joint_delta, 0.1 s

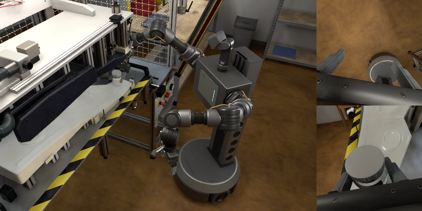R joints 135 6 144 94 77 -1 136, 652 -271 1031, 58 65 -49, 76 -64 6, 67. L joints 128 36 -132 86 -76 31 132, 564 387 930, 0 0 -100, 0 -100 0, 110. Torso joints 570. Camera 939 1126 2010, -30 -70 -65, -93 37 3

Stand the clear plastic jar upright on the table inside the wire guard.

R514535500493516545518490 L500500500499500500499500
